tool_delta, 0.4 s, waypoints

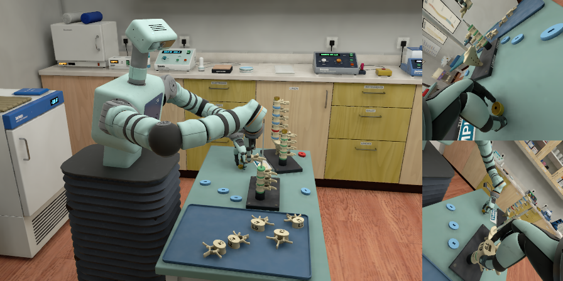R 123 528 1208, -1 100 -1, 21 1 98, 17, tips 12 19 104, 12 59 105, 6 37 53. L 119 709 1525, 0 100 0, -53 0 85, 21, tips 13 -16 104, 13 -62 105, 5 -37 62. Base. Camera 724, 0 36 93, 100 1 0

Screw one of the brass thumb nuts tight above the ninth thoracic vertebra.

R464541495499499523485t501517495i502482495m500500501 L500500500500500500501t500500500i500500500m500500500 B500500500
